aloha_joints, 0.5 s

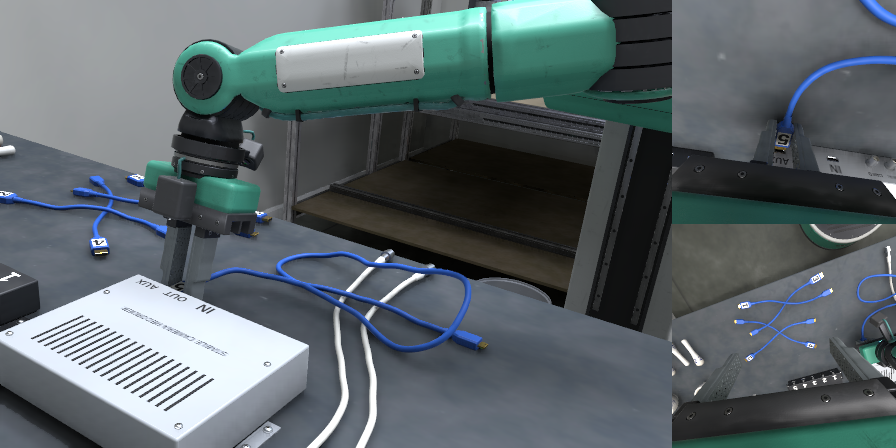R joints -21 123 19 104 119 -79 22, 515 -464 297, 0 0 -100, 0 100 0, 110. L joints 80 -21 -101 41 -106 74 -104, 669 -218 21, 26 4 -97, -16 99 0, 19. Torso joints 610. Camera 1032 272 333, -72 -59 -36, -66 75 8
[1.395, -0.362, -1.765, 0.721, -1.845, 1.286, -1.814, 0.17, -0.361, 2.145, 0.330, 1.810, 2.075, -1.370, 0.387, 1.00, 0.610]

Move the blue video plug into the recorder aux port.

[1.394, -0.368, -1.763, 0.701, -1.843, 1.282, -1.829, 0.00, -0.361, 2.144, 0.330, 1.810, 2.075, -1.370, 0.387, 1.00, 0.610]
